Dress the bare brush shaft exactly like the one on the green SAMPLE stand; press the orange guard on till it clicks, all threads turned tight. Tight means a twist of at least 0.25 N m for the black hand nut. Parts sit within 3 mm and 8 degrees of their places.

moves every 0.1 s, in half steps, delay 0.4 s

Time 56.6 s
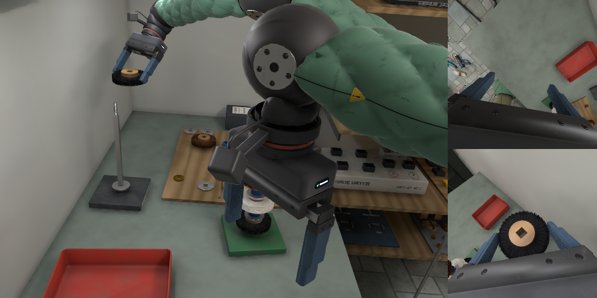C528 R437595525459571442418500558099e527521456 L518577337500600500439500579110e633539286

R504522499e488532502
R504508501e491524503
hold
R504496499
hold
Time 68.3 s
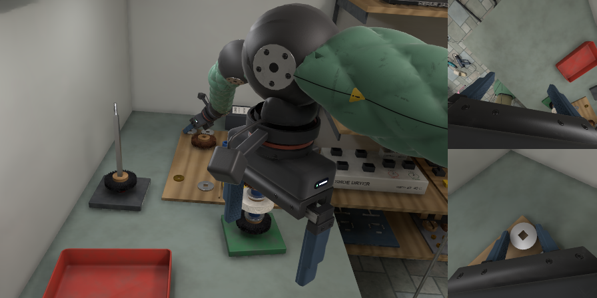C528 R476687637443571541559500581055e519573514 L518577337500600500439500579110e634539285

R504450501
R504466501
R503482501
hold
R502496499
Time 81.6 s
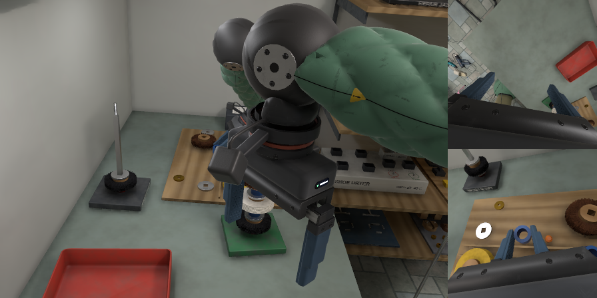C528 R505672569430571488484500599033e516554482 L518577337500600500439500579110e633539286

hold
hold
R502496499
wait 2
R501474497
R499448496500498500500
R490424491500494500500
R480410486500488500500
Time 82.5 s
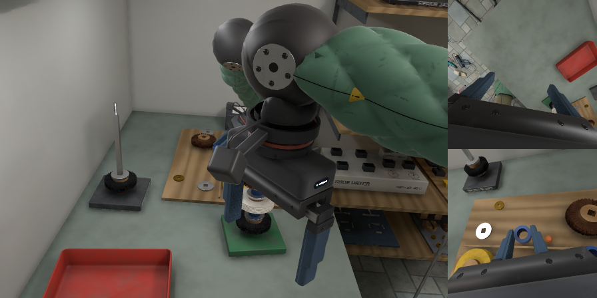C528 R504672569430571488484500599033e516554482 L518577337500600500439500579110e633539286

R466404474500484500500
R452406464501484502500
R436410456501482502500
R433416453500480500500
R433420453500478500500
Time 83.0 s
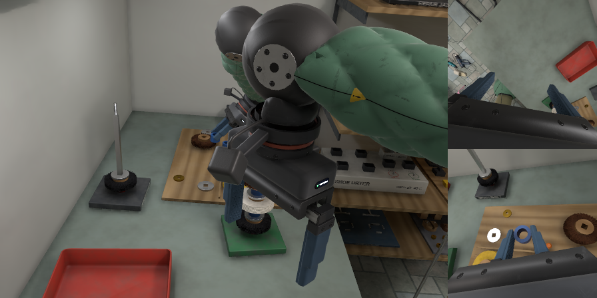C528 R500654565432571484477500597033e518544473 L518577337500600500439500579110e634539285

R433420453500478500500
R431418454498478501500
R433420453499478503500
R432418451501478502500
R432420451501478502500
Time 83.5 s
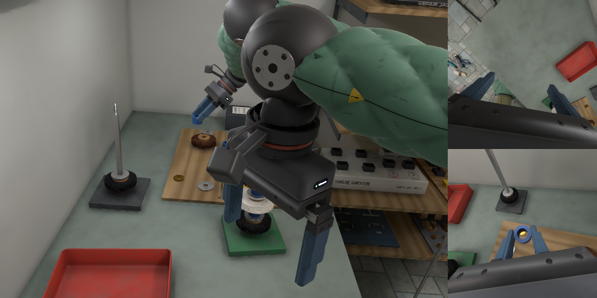C528 R484635555435571473462500592033e521535462 L518577337500600500439500579110e633539286

R432420451500478500500
R433420453498478501500
R433422453500480500500
R431426452501480502500
R427436447501482502500
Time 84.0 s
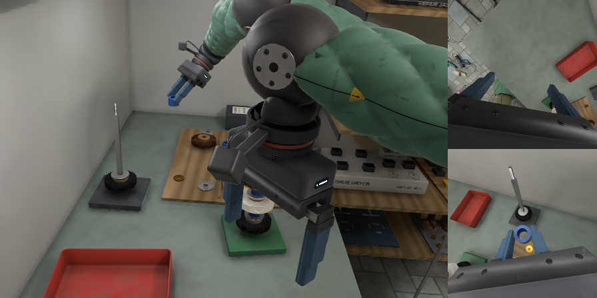C528 R466615542441571461444500583033e526527452 L518577337500600500439500579110e633539286

R420448445498482501500e499504498
R419468443498484501500e494514502
R422488446499488503500e488526502
R438512456501492502500e483538500
R455526467
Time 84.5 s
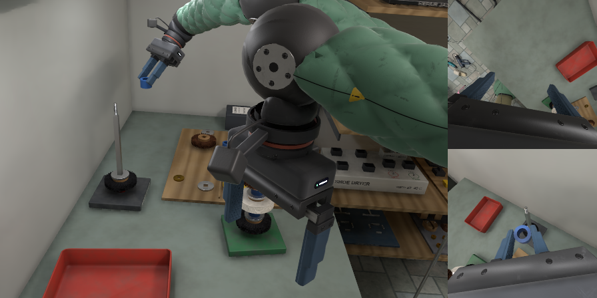C528 R445597528450571450429500571033e528522448 L518577337500600500439500579110e633539286

R475534481500498500500
R490530491
R499522498
R504514499
R504506501
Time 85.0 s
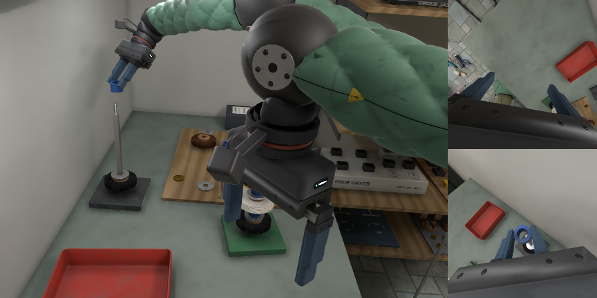C528 R429601518454571447424500566033e526527448 L518577337500600500439500579110e633538286

R504502499
hold
hold
hold
hold
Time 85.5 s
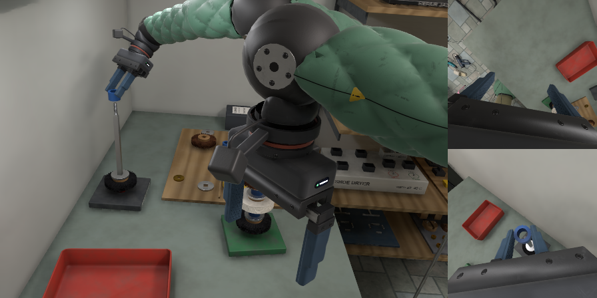C528 R429605517454571447424500565033e525529448 L518577337500600500439500579110e634538285

hold
R505494502
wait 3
R504506501
R504514501501500502500
R504522501
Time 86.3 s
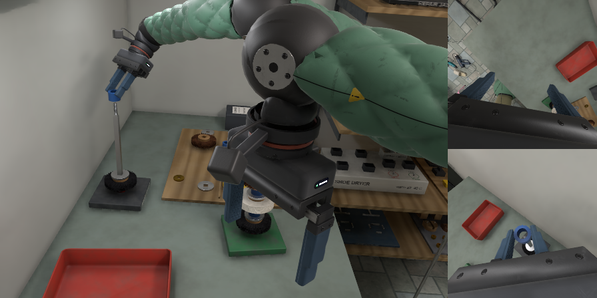C528 R429605518454571447424500565033e525530448 L518577337500600500439500579110e634538285

R503524501
R504530501
R504534501e488532508
R504534499e489530510
R504532501
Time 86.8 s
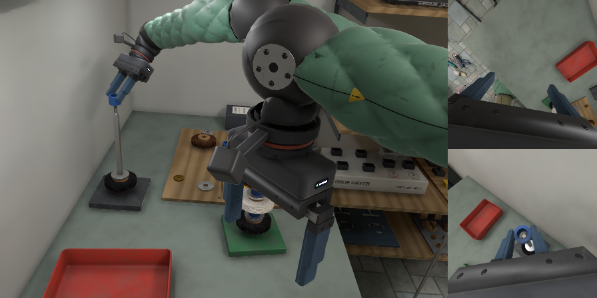C528 R429610518454571447424500565033e524532448 L518577337500600500439500579110e634538286

R504536501
R504542501
R502558499
R502574499
R504588499e480566515
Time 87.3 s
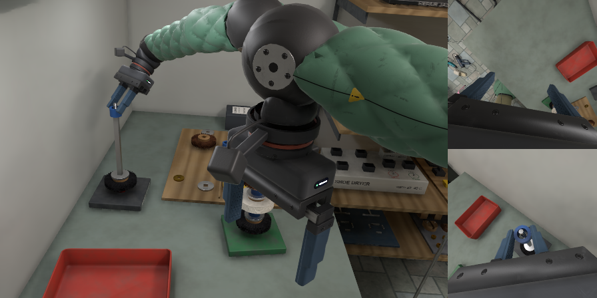C528 R429620518454571447424500565033e523536449 L518577337500600500439500579110e634539286

R504594501e481570517
R504598501e481574519
R504596501e483576519
R504586499
R504574499
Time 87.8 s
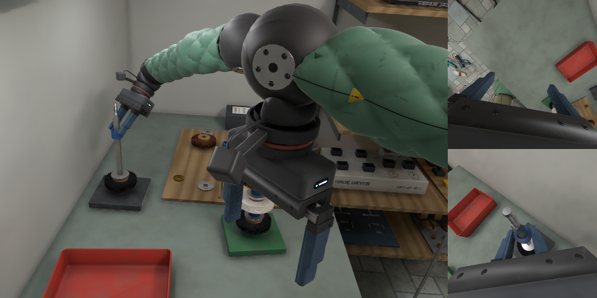C528 R429640518454571447424500565033e519548452 L518577337500600500439500579110e633538286

R504562499
R503548501
R504530501
R504518501
R504508499
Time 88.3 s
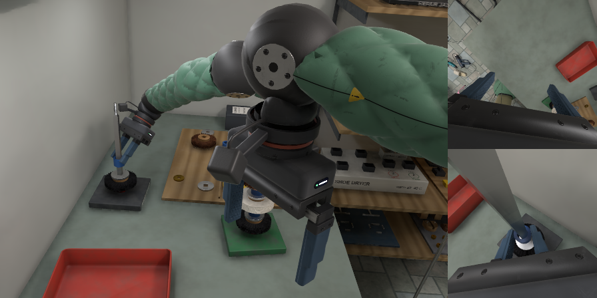C528 R429663518454571447424500565033e516562455 L518577337500600500439500579110e634538285

hold
hold
R502498499
R502496499
hold
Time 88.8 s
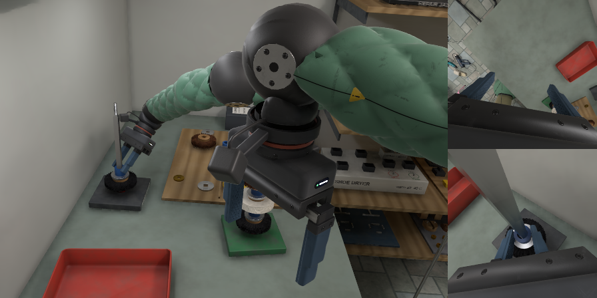C528 R429668518453571447424500565033e516566456 L518577337500600500439500579110e634538285

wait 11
R504496499500500500513
hold
hold
hold
R503494501
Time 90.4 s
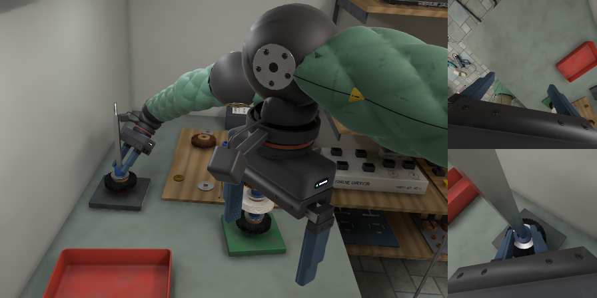C528 R429668518454571447424500565033e516566455 L518577337500600500439500579110e634538285

hold
R508488506
R519474517
R530456532
R542438549
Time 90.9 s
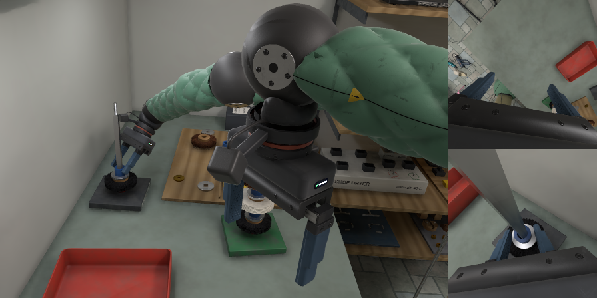C528 R429668518454571447424500565046e516566455 L518577337500600500439500579110e634538285

R554436564500506500522
R560446583500518500500e500472530
R560464596498528501500
R562480606500532500500
R560494606500536500500
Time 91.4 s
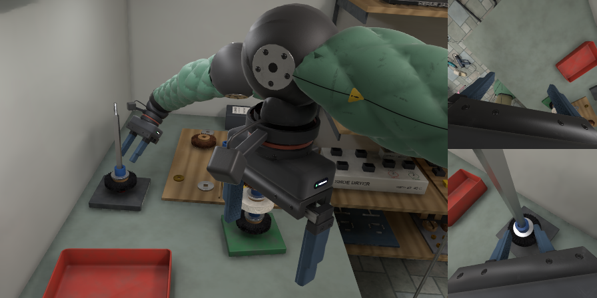C528 R437657528453571448425500567046e516559458 L518577337500600500439500579110e634538285

R555502604500538500500
R553506600500540500500
R553506598500540500500
R551504594500540500500
R551504592500540500500e499504534
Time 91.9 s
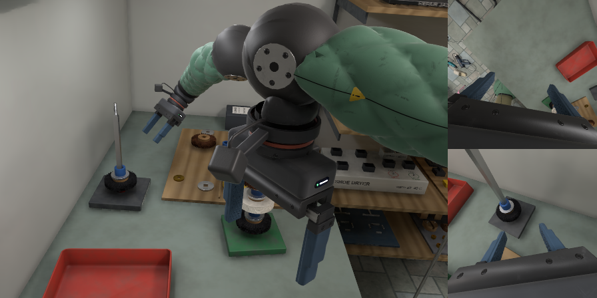C528 R451654553440570463447500585068e516554467 L518577337500600500439500579110e633539286

R550506591500542500500e499506534
R547504587500540500500e500506530
R548504591502540499500e500508530
R550504591502540499500e500510530
R550506591500540500500
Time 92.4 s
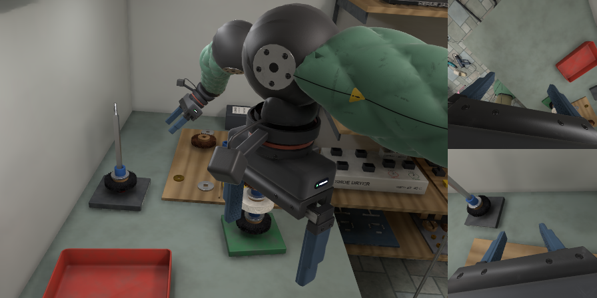C528 R464656578430570486480500598068e516553478 L518577337500600500439500579110e634539285

R551506592500540500500
R553506598502542499500
R553504598502540499500
R558506601500540500500
R559510603500538500500
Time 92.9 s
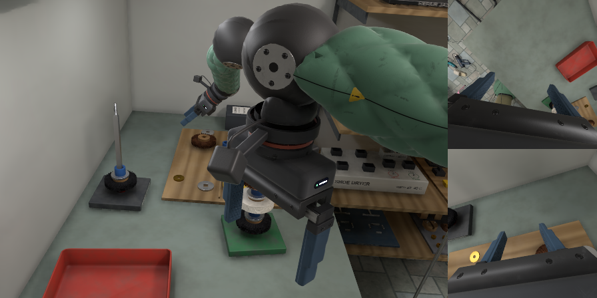C528 R474658599430571508512500599068e516554485 L518577337500600500439500579110e634539285

R554520596500534500500
R548532583502530499500
R534538562503522501500
R524542538502516499500
R516540522500510500500
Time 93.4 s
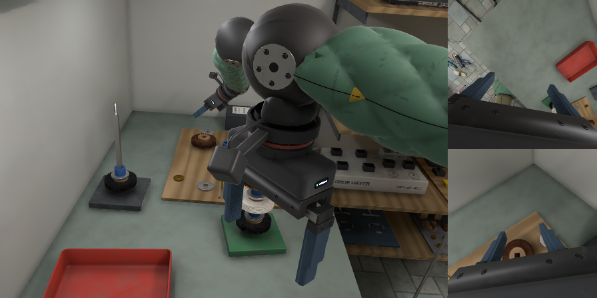C528 R488661624437571532545500589068e517556498 L518577337500600500439500579110e634539285

R506530506
R505520502
hold
R504500499
hold
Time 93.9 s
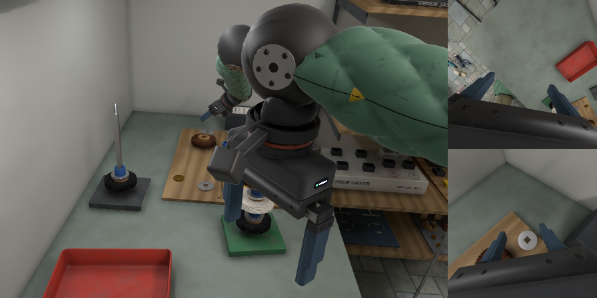C528 R494673637443571542559500581068e519564510 L518577337500600500439500579110e634539285

hold
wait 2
R500496500
R499496498
hold
hold
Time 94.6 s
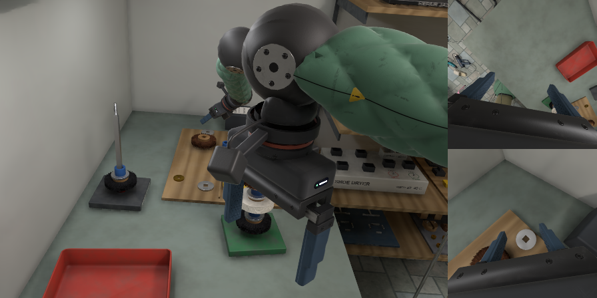C528 R495674637443571542559500581068e519564510 L518577337500600500439500579110e634539285

hold
R504516501
R504534499
R504542501
R502540499
R504532501
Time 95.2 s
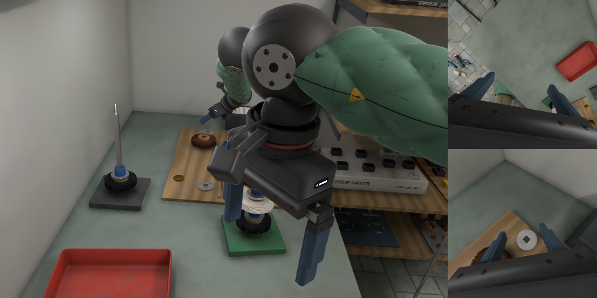C528 R494675637443571542559500581068e519565511 L518577337500600500439500579110e634539285

R502524499
R504516499
R504510499
hold
R502498499
